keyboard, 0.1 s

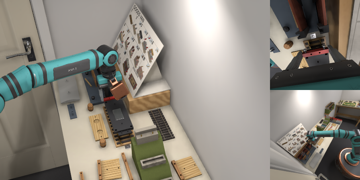R -157 1165 1285, 3 99 -12, 96 1 29, 86. Base. Camera 1243, -3 66 75, 100 4 0

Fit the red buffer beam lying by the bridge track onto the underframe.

> f1 x6
